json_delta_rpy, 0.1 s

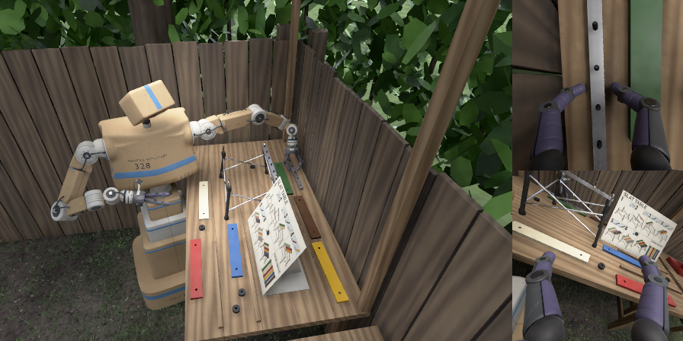R 274 3 157, 23 95 -22, 91 -13 39, 126, tips 0 -74 146, 0 74 147. L 145 769 22, 39 -10 -92, -25 -97 0, 38, tips 0 28 146, 0 -27 147. Base. Camera 1451 -73 1151, -73 33 -60, 41 91 1

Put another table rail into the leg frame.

{"left": {"position": {"x": 0.3, "y": -0.2, "z": -1.5}}}
